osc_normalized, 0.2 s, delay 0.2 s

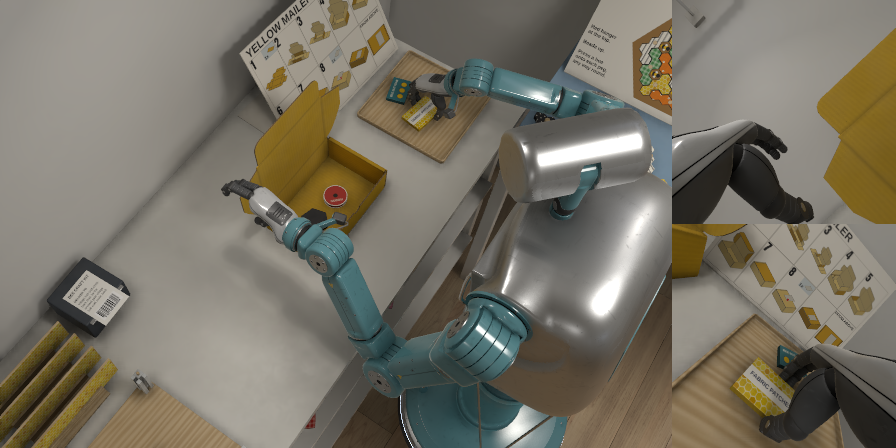R 496 -361 822, 0 0 -100, 99 -15 0, 53, tips 15 13 124, 21 80 125, 4 81 125. L 596 202 1049, 71 0 -71, -71 0 -71, 73, tips 15 -3 124, 21 -91 126, 4 -91 125. Base. Camera 42 718 2365, 26 -39 -88, -82 -57 1

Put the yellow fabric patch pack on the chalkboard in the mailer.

[0.019, 0.157, 0.272, -0.001, -0.006, 0.007, 0.21, 0.000, 0.000, 0.000, 0.000, 0.000, 0.000, 0.000, 0.000, 0.000, 0.000, 0.000, 0.000, 0.000, 0.000, 0.000, -0.52, 0.000, 0.000, 0.000, 0.000, 0.000, 0.000, 0.000, 0.000, 0.000, 0.000, 0.000, 0.000]
